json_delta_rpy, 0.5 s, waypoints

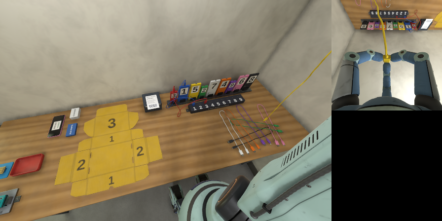R 324 -324 1445, 42 0 -91, 45 86 21, 16, tips 0 -17 132, 13 9 132, -13 8 131. Base. Camera 43 192 1509, 56 -14 -82, -24 -97 0

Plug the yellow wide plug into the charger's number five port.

{"arm": {"position": {"x": 0.7, "y": -0.3, "z": 0.9}, "grip": 0.01, "thumb": {"thumb_x": 0.0, "thumb_y": 1.8, "thumb_z": -1.1}, "index": {"index_x": -2.0, "index_y": -2.2, "index_z": -1.2}, "middle": {"middle_x": 1.5, "middle_y": -1.1, "middle_z": -1.4}}, "base": {"forward": 0.0, "left": -43.0, "turn_left": 0.0}}
